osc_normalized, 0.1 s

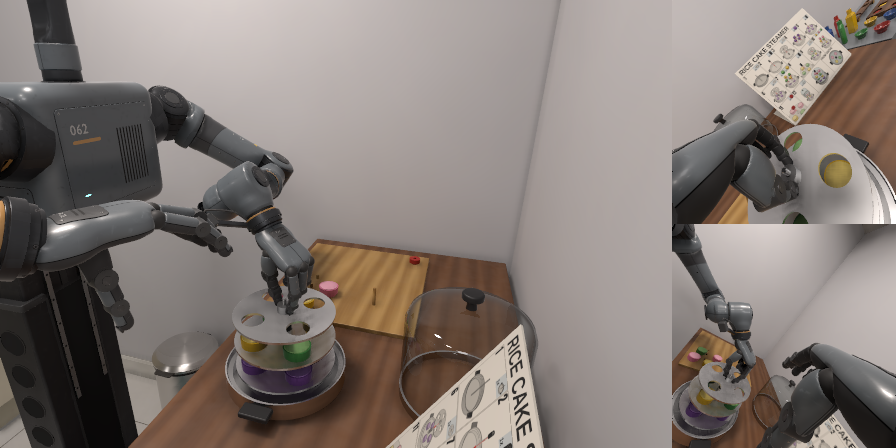R 435 -290 332, 25 44 -86, 44 75 50, 96, tips 17 -13 122, 29 106 123, 6 107 125, -18 107 121. L 479 -43 160, 2 1 -100, -91 41 -2, 10, tips 17 -27 124, 25 -61 125, 6 -45 63, -14 -43 56. Base. Camera 705 -627 544, -22 91 -35, 97 24 1

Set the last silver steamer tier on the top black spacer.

[0.000, 0.000, 0.000, 0.000, 0.000, 0.000, -1.00, 0.000, 0.000, 0.000, 0.000, 0.000, 0.000, 0.000, 0.000, 0.000, 0.000, 0.000, 0.000, 0.000, -0.001, -0.003, 0.000, 0.000, 0.000, 1.00, -0.008, 0.025, 0.009, 0.000, -0.021, 0.007, 0.000, 0.000, 0.000, 0.000, 0.000, 0.000, 0.000, 0.000, 0.000]
